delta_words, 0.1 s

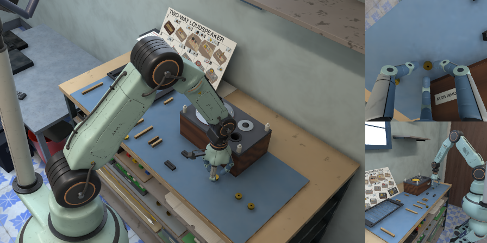R 117 1067 838, -1 100 -1, 29 1 96, 35, tips 0 -26 147, 22 13 146, -22 13 146. Base. Camera 1115, 0 70 72, 100 0 0

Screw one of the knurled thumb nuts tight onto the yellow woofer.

R down 1 away 1 open 1t500500500i500500500m500500500 B500500500
